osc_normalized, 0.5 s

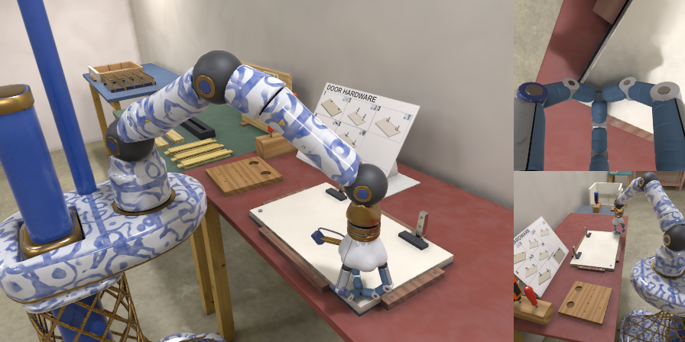R 354 -482 26, 0 0 -100, 100 2 0, 8, tips 0 -13 132, 11 6 132, -9 5 132. Base. Camera -91 -928 610, 42 80 -43, 87 -49 -8

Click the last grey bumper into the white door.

[0.000, 0.001, 0.043, 0.000, 0.000, 0.000, 0.80, 0.000, -0.027, 0.009, 0.023, 0.013, 0.010, -0.026, 0.012, 0.009, 0.000, 0.000, 0.000]
